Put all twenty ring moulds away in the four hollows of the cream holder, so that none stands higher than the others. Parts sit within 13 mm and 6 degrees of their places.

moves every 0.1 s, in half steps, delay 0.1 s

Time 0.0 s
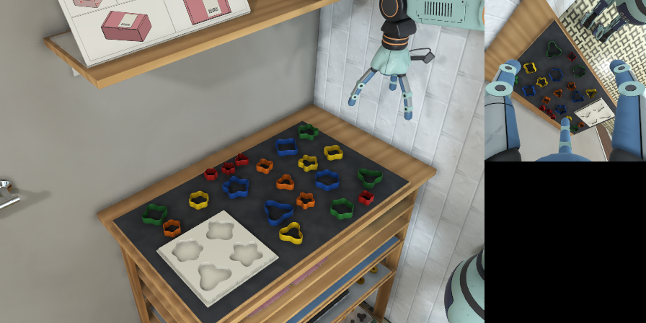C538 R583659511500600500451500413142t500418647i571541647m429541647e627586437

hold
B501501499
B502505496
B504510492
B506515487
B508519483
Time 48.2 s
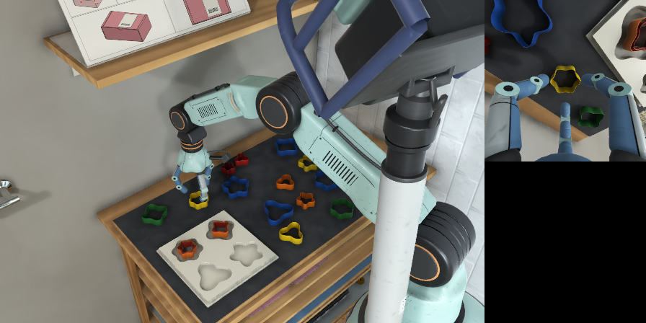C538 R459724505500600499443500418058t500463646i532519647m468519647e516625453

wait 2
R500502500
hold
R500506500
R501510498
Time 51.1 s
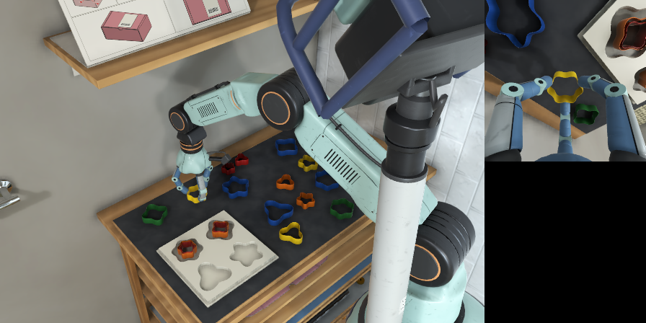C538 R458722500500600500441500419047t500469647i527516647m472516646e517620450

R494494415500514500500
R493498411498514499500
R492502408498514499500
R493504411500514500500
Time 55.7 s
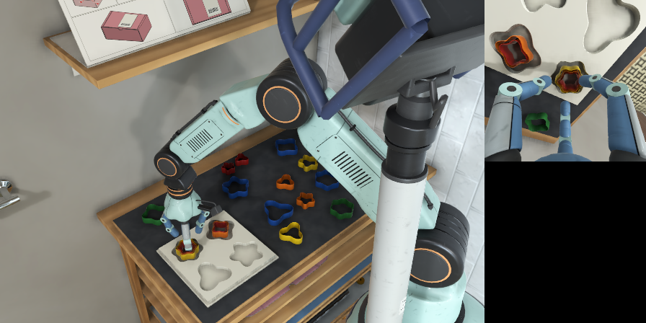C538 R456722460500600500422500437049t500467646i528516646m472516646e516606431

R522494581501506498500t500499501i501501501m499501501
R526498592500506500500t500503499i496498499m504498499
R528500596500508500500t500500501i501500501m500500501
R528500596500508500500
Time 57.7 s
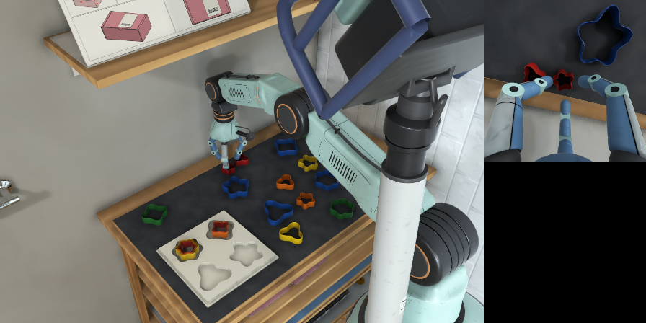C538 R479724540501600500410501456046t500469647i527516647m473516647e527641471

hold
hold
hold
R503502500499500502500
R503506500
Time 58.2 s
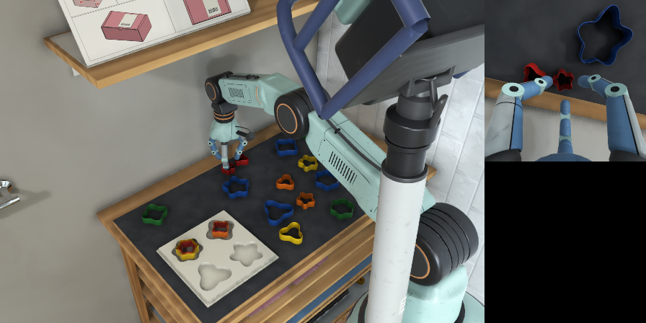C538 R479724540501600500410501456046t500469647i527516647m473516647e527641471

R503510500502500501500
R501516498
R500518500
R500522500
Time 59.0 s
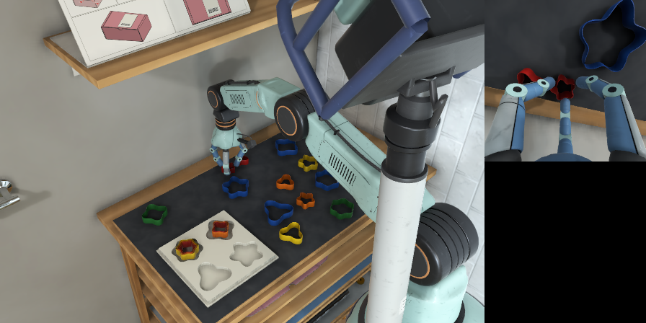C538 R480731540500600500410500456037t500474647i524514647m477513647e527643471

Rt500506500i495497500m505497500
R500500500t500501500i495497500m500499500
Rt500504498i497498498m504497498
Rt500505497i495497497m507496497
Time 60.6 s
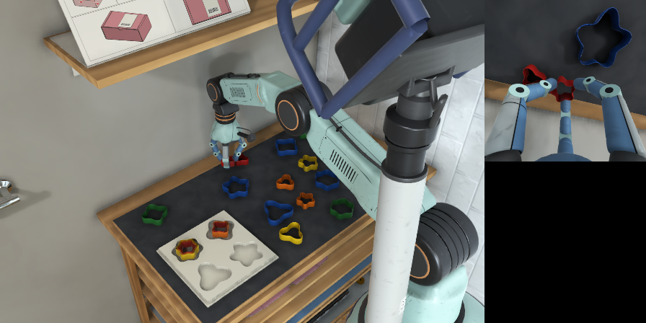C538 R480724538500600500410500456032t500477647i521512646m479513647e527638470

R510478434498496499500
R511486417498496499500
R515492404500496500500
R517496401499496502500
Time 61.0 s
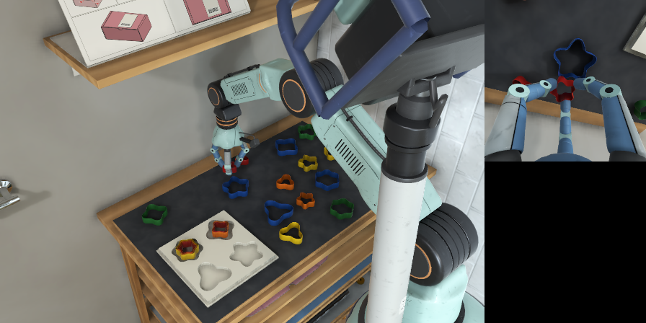C538 R482720523500600500411500454032t500477647i521512646m479513646e529622463

R517498398497496500500
R517500398498496499500i496498499m505495498
R514498398498496499500
R516498397498496499500
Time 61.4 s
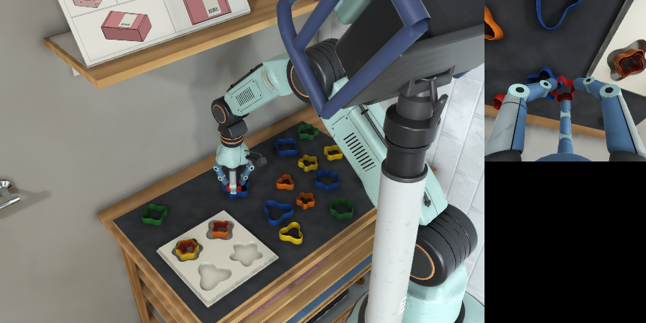C538 R485720501500600501413500451032t500477647i521512646m479513647e531607451

R517498398498494499500
R517500398
R517502398498496499500
R516504400497494500500
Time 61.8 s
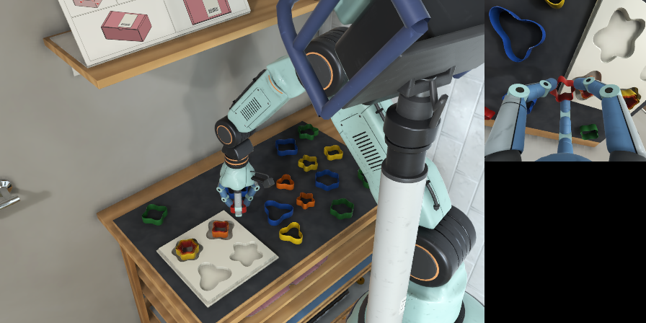C538 R489720479500600501414500448032t500477647i520512647m478512647e534596440

R515506401
R514510408498496499500
R512512425
R509512444
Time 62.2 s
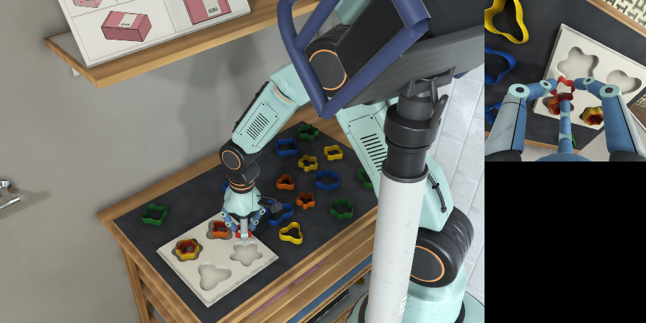C538 R492722458500600500416500445032t500477647i520512647m478512647e535590431

R505508467
R502506486499498502500
hold
hold
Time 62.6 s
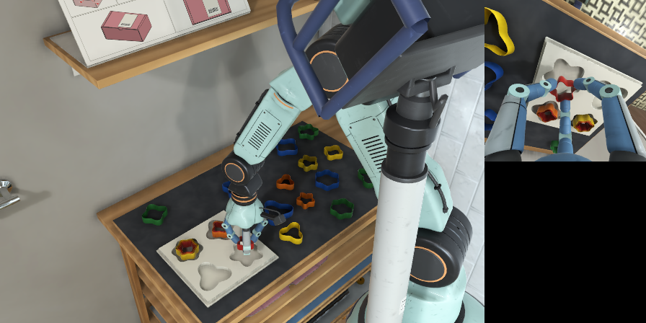C538 R493723452500600500417500444032t500477647i520512647m478512647e535589427

R500500500
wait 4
R501502498500498500500
R501506498500496500500
R501510498
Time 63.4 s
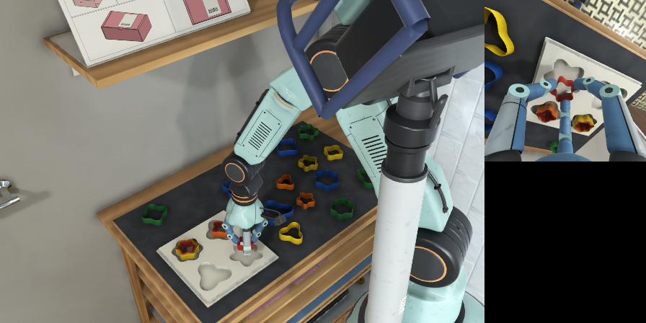C538 R493724452500600500417499444032t500477647i520512647m478512647e535589428

R501514498
R501518498
R500520500
R500518500
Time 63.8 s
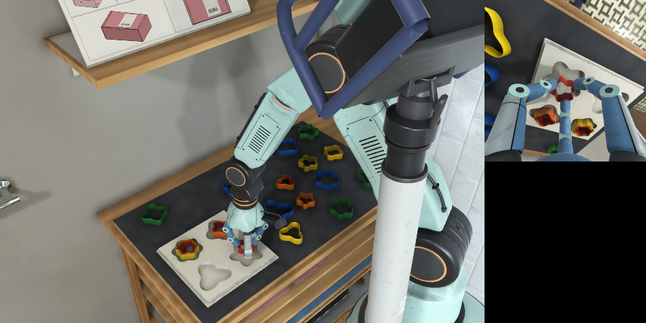C538 R493727452500600499418499443032t500477647i520512647m478512647e533591429

R500514500
R500512500
hold
R500504500
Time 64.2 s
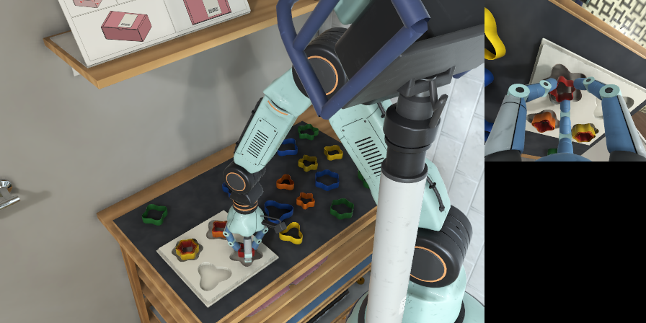C538 R493730452500600499418499443032t500477647i520512647m478512647e531593430

hold
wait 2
Rt500502499i498499499m503498499
R500502500t500499500i499500500m501500500
Rt500498500i502501500m498501500
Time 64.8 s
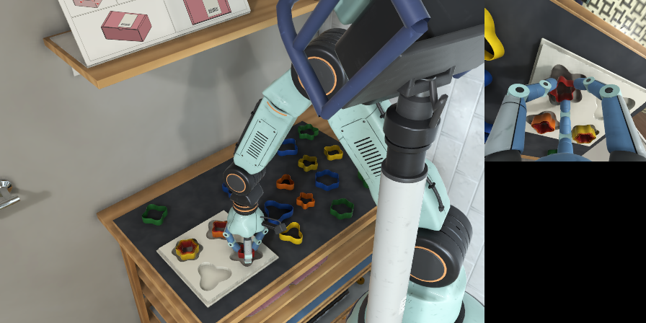C538 R493730452500600500418499443032t500476647i521512647m478513647e531593430

Rt500496500i504502500m496502500
hold
Rm498501500
hold
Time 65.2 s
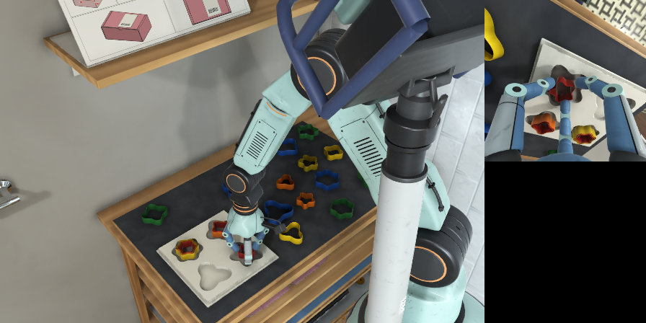C538 R493731452500600499418499443040t500472647i524514647m475515647e530593430

R500496500t500499500
R500492500
R500484500
R500480500
R500476503
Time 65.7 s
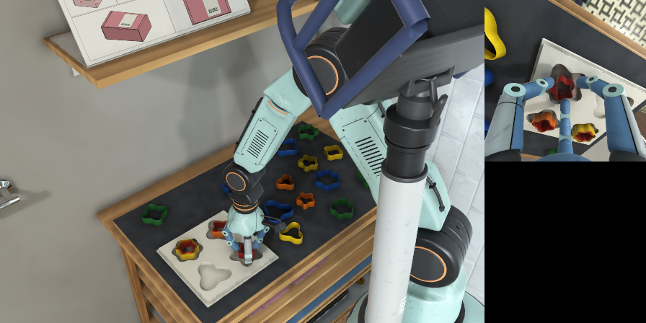C538 R493729452500600499418499443041t500471647i524514647m475515647e532592429

R505476510t500494500i505503500m496503500
R514476523500502500500t500488500i511506500m490506500
R525480541500504500500
R540486561500506500500
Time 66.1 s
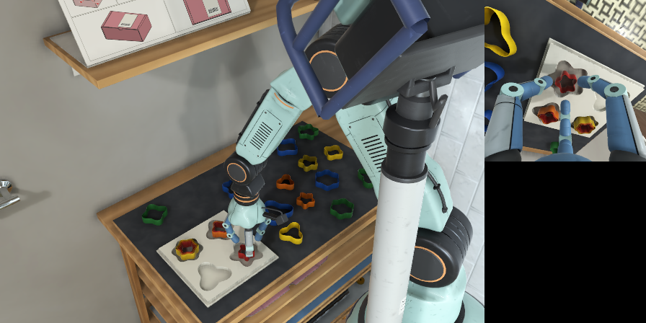C538 R495724454499600500418499443050t500466647i528517647m471517647e535589429

R548492576501508498500
R554496584500508497500
R558500588498508499500
R560500589500510500500
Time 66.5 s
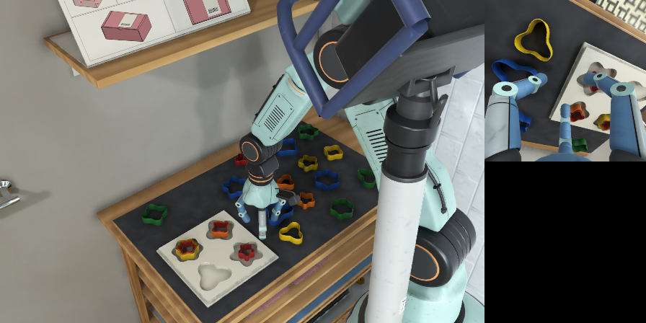C538 R504721469500600499415500448065t500460647i535520647m465521647e541589435

R558500588501510498500
R557500590503510500500
R557502590503508500500
R558502588501508498500
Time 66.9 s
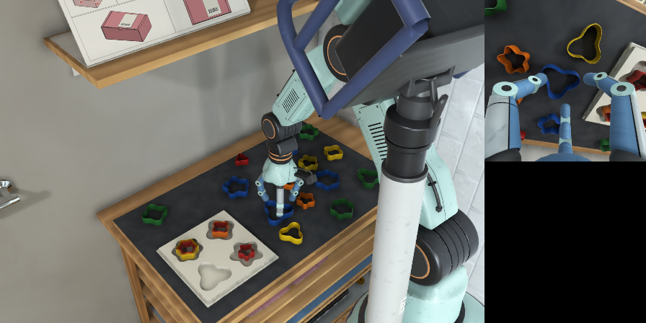C538 R517721489499600499411499454065t500459647i535520647m465521647e547592444

R558500588501510498500
R557500590501510498500
R557500590501508498500
R559500591501508498500
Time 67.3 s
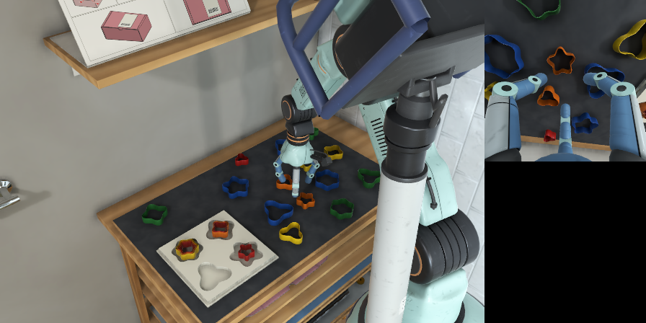C538 R530721508500600499408499460065t500459647i535520647m465521647e552596453

R558500588501510498500
R557500587501510498500
R557502590503508500500
R557504590503508500500
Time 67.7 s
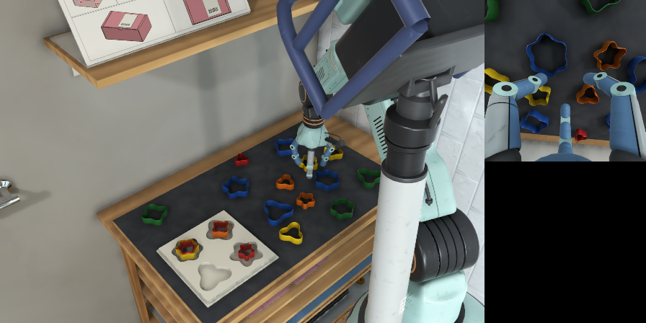C538 R543721527500600499406500466065t500459647i535520647m465521647e558604463

R558504588501510498500
R555506586500510500500
R552510580500508500500
R543510567503506500500
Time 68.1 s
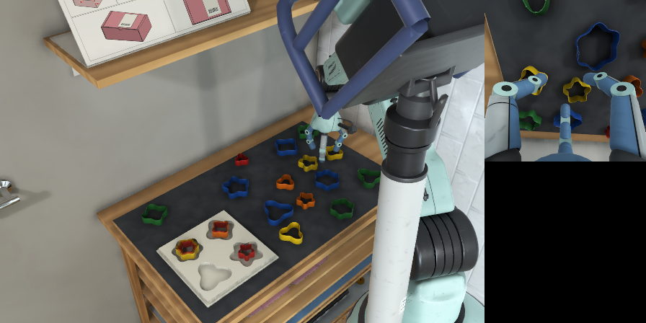C538 R556722546500600499404500473065t500459647i535520647m465521647e564615474

R532510549503504500500
R518506529
R509506514501502498500
hold
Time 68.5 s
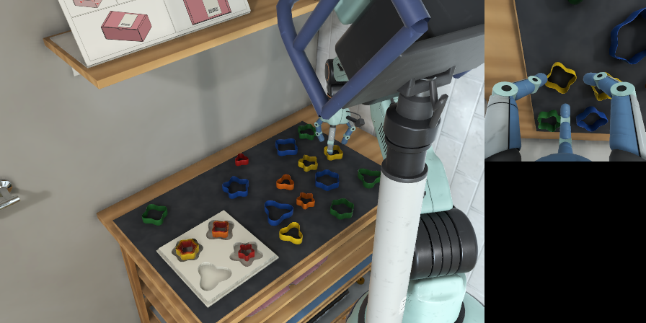C538 R563724557500600499403500476065t500459647i535520647m465521647e568624480

hold
hold
hold
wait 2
R500502500500500503500
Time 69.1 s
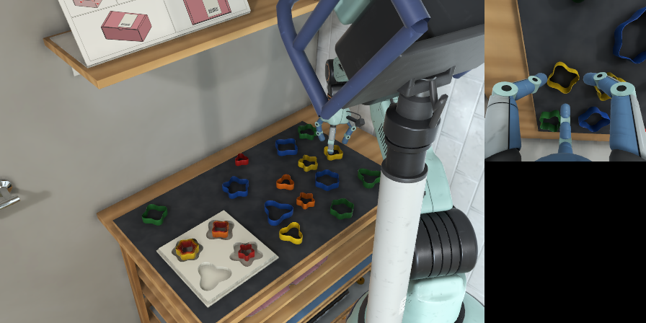C538 R563724558501600500403501477065t500459647i535520647m465521647e568624480

R500506500
R501510498
R500514500
R500518500
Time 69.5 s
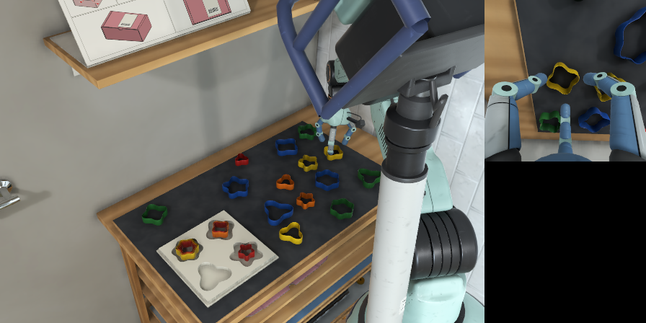C538 R564725558500600500403500477065t500459647i535520647m465521647e569625480

R500520500
R500520500t500505500i495497500m505497500
R500516500
R500512500t500505500
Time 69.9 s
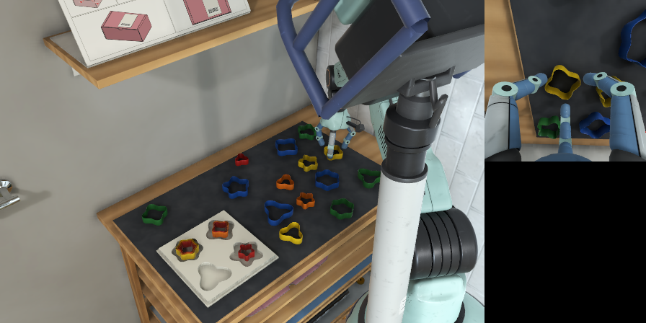C538 R564729558500600500403500477064t500460647i535520647m465520647e569627481

R500508500t500505500i495497500m505497500
Rt500505500i495497500m505497500
Rt500501500i499499500m501499500
Rt500504499i495497498m506497498
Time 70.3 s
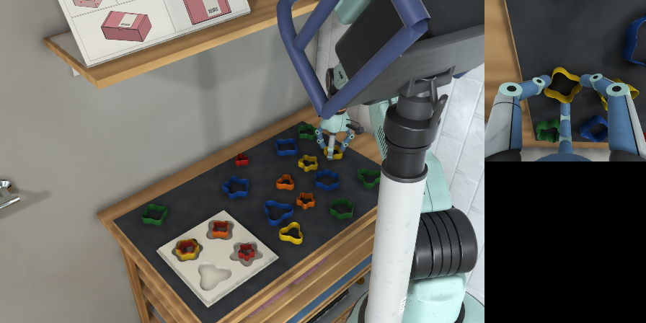C538 R564731558500600500403500476052t500466647i530517647m471517647e569628482

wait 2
R500496500
R500490500
R500482500m505497499
R498476499
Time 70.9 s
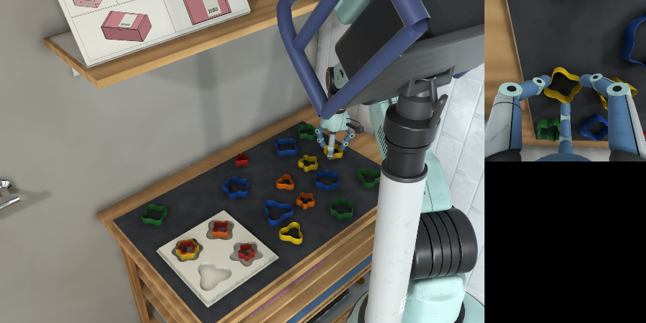C538 R564730558500600500403500476052t500466647i530517646m471517647e569627482

R497470497
R494470495
R483470486
R470474471500502500500
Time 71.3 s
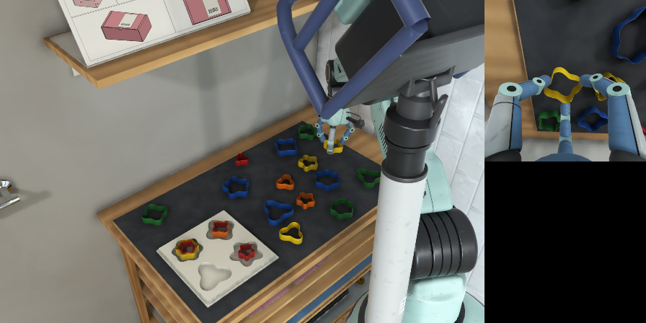C538 R563724557500600500403500476052t500466647i530517646m471517647e568624480

R452480455500506500500
R439488442498506499500
R430494434498506499500
R427496431500508500500
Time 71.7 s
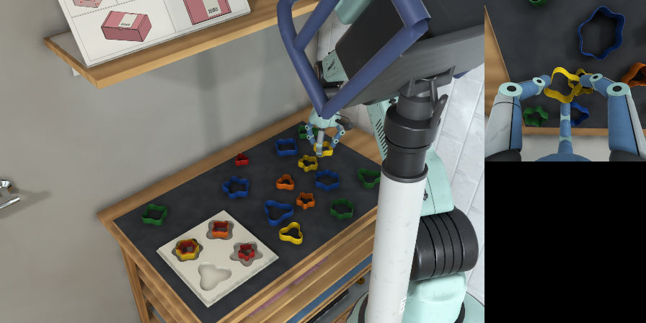C538 R551720546500600500402500480052t500466647i530517646m471517647e564615474

R426498427500508500500
R426500427499508502500
R426500427497508500500
R424500429497508500500
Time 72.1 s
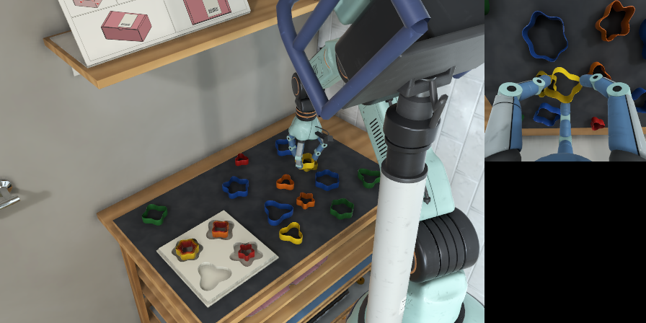C538 R535720531500600500401500486052t500466647i530517646m471517647e556607465

R424500429500506500500
R424500429500506500500
R426500427499508502500
R426500427499508502500
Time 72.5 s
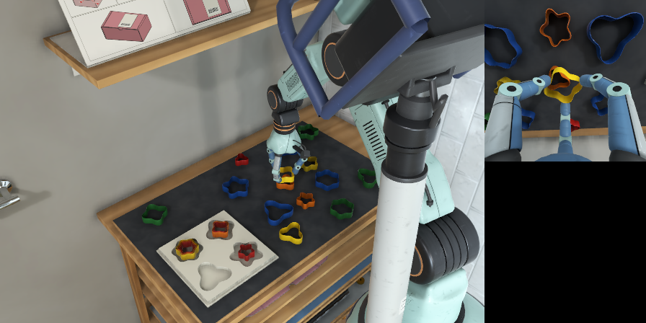C538 R519720516500600500400500491052t500466647i530517646m471517647e548602457

R427500428500508500500
R424500429500508500500
R424500429499506502500
R426500427497506500500
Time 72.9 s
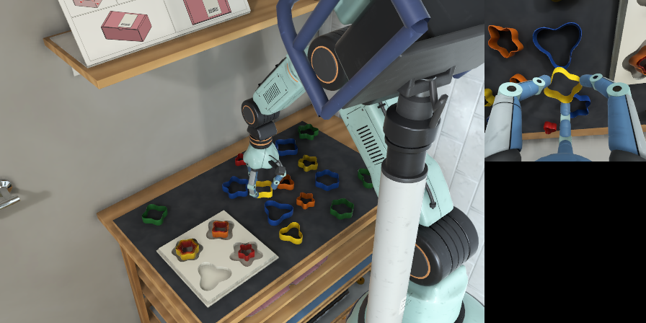C538 R502720500500600501400500498052t500466647i530517646m471517647e540599450

R426502430499508502500
R427504431499508502500i495499499
R429508430500508500500
R432512435500506500500
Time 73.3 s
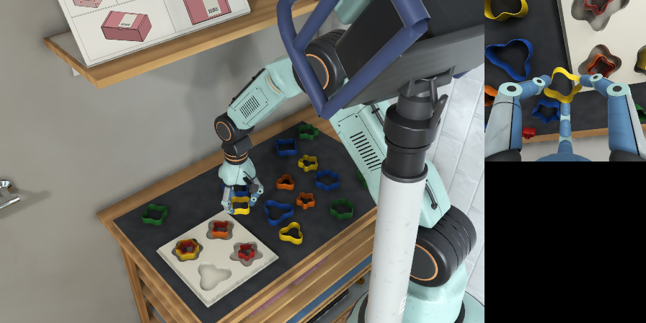C538 R486721485500600500400500503052t500466647i530517646m471517647e533599443

R444514446499504502500
R459512462499504502500
R477508477
R491506489
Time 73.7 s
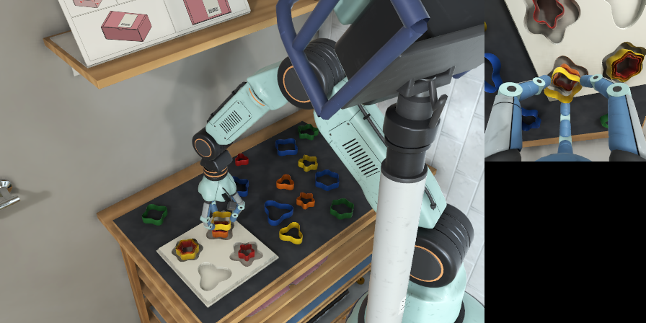C538 R475723474500600500400500507052t500466647i530518646m470517647e526601438

R495504496
hold
R500500500
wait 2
R502500501
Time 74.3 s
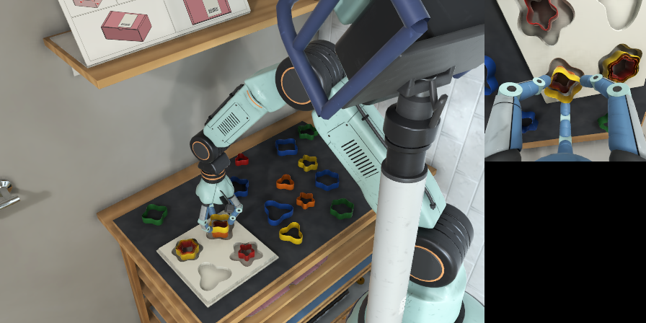C538 R474724473500600500400500507052t500466647i530518646m470517647e525601438

R500500503500502500500
R500502503
R502506501i496497499m505497498
R500512500
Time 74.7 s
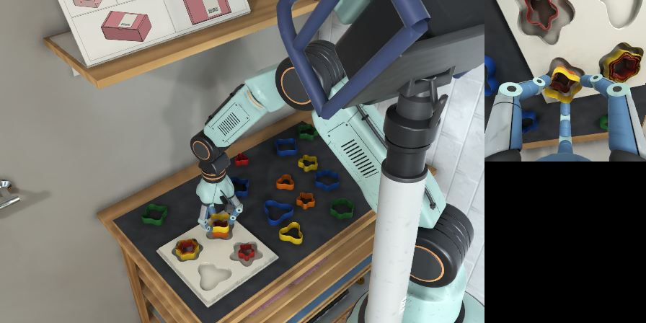C538 R474724474500600500400500508052t500466647i530518646m470517647e525602438

R500516500
R499518502
R500518500500502500500
R500514500
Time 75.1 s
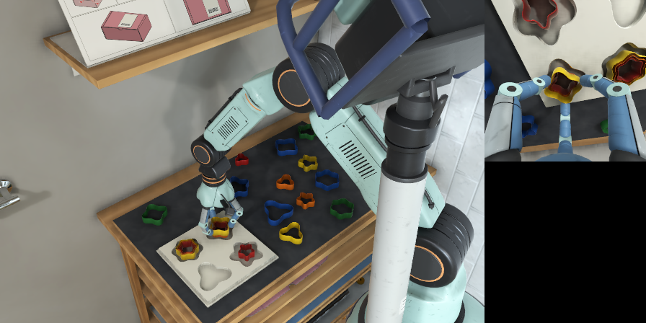C538 R474728474500600500400500508052t500466647i530517646m471517646e524603439

R500510500
hold
R500502500
hold
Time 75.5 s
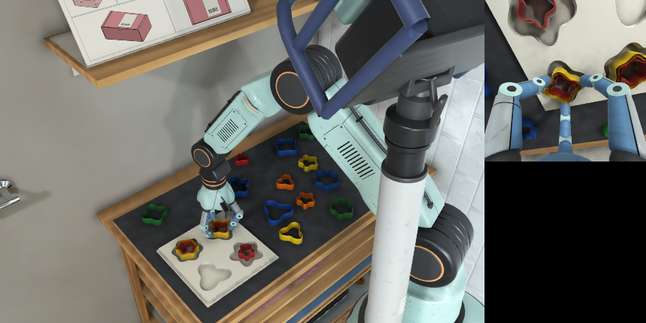C538 R474730474500600500400500509052t500466647i530517646m471517646e523604440

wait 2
R500502500t500502499i498499499m503499499
Rt500499500i499500500m501500500
Rt500498500i502501500m498501500
Rt500496500i503502500m496502500
hold
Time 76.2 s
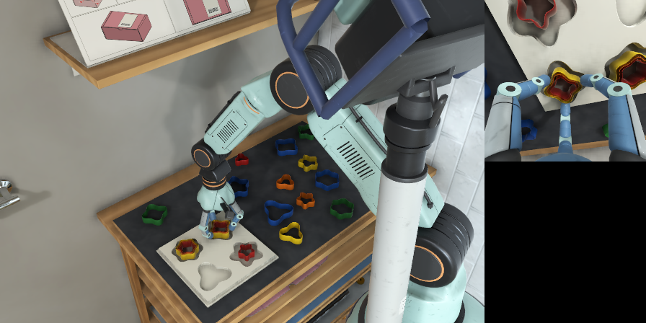C538 R474730474500600500400500509055t500464647i531518647m469518647e522605440

Rm498501500
hold
R500496500
R500492500
R500486500
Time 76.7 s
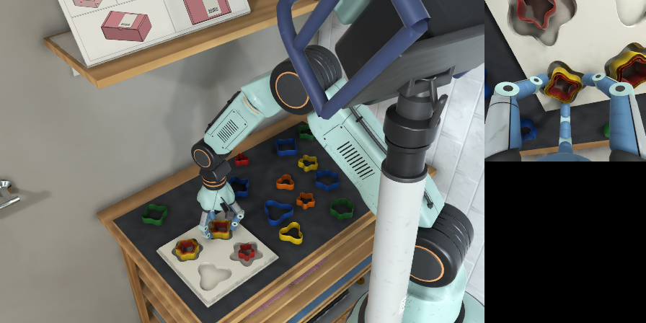C538 R474730474500600500400500509061t500462647i533519647m467519647e523604440

R500480500
R500476503
R502476510500498500500t500506500i495497500m505497500
R505478528500492500500t500512500i490494500m510494500
